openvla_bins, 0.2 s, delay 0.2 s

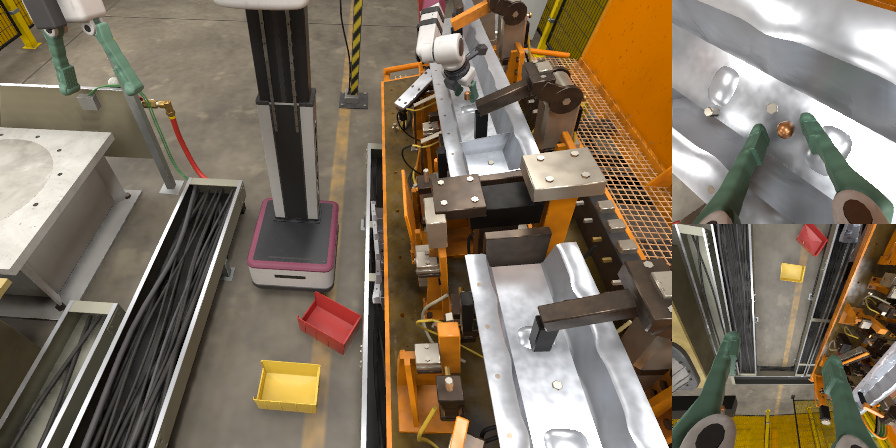R -353 -207 574, 7 79 61, 97 8 -22, 100. L 398 -400 1175, 49 27 83, 64 53 -55, 40. Camera 1620, 1 -65 -76

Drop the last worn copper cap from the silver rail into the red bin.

128 128 128 128 128 128 255 128 128 128 128 128 128 1
